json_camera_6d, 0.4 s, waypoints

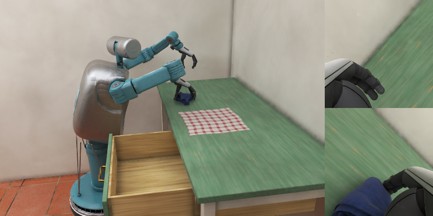R 140 -66 1847, 4 93 37, 100 -7 7, 96, tips 15 -12 123, 21 106 124, 4 106 125. L 177 -280 1969, 4 93 37, -100 3 4, 46, tips 15 -16 124, 21 -77 125, 4 -77 125. Base. Camera 1451, -4 -93 -37
{"right": {"position": [0.140, -0.066, 1.847], "rotation": [-0.087, -0.365, 0.927, 0.995, -0.067, 0.067], "gripper": 0.096, "thumb": [0.015, -0.012, 0.123], "index": [0.021, 0.106, 0.124], "middle": [0.004, 0.106, 0.125]}, "left": {"position": [0.177, -0.280, 1.969], "rotation": [-0.022, 0.370, -0.929, -0.999, 0.032, 0.036], "gripper": 0.046, "thumb": [0.015, -0.016, 0.124], "index": [0.021, -0.077, 0.125], "middle": [0.004, -0.077, 0.125]}, "base": [0.000, 0.000, 0.000]}

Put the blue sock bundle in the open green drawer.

{"right": {"position": [0.140, -0.064, 1.848], "rotation": [-0.087, -0.365, 0.927, 0.995, -0.067, 0.067], "gripper": 0.071, "thumb": [0.015, 0.003, 0.125], "index": [0.021, 0.085, 0.125], "middle": [0.004, 0.089, 0.125]}, "left": {"position": [0.176, -0.280, 1.969], "rotation": [-0.021, 0.370, -0.929, -0.999, 0.032, 0.036], "gripper": 0.046, "thumb": [0.015, -0.016, 0.124], "index": [0.021, -0.077, 0.125], "middle": [0.004, -0.077, 0.125]}, "base": [0.000, 0.000, 0.000]}
